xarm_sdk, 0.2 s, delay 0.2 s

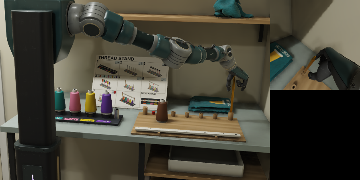R 526 -750 173, 27 6 -96, 25 -97 1, 34, tips 15 13 124, 15 80 125, 7 44 74, -10 40 66, -22 39 60. Base. Camera -1196 -501 602, 96 14 -26, 15 -99 2
arm.set_servo_cartesian([525.5, -749.9, 173.4, 179.5, -15.9, 14.6])
arm.set_gripper_position(297)
arm.move_thumb(15.1, 13.4, 124.4)
arm.move_index(14.9, 80.0, 125.4)
arm.move_middle(6.5, 43.9, 73.8)
arm.move_ring(-9.9, 39.9, 65.9)
arm.move_little(-21.5, 38.7, 59.6)
base.move(0.0, 0.0, 0.0)

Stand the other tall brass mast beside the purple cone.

arm.set_servo_cartesian([531.1, -743.7, 167.2, 179.5, -16.0, 14.6])
arm.set_gripper_position(190)
arm.move_thumb(15.1, 23.4, 124.4)
arm.move_index(14.9, 70.0, 125.4)
arm.move_middle(5.8, 44.1, 73.3)
arm.move_ring(-10.0, 39.8, 65.9)
arm.move_little(-21.3, 38.7, 59.6)
